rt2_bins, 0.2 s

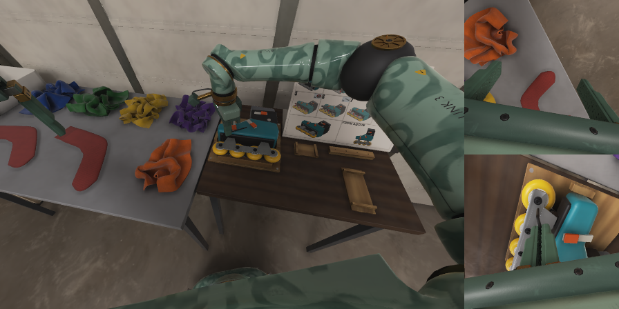R 553 -60 925, -1 -4 -100, 98 21 -2, 3. L 398 320 1108, 0 0 -100, -45 89 0, 110. Base. Camera 160 -12 1315, 60 -10 -80, -16 -99 0

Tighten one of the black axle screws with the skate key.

0 127 132 122 129 121 128 255 128 128 128 128 128 128 0 128 128 128
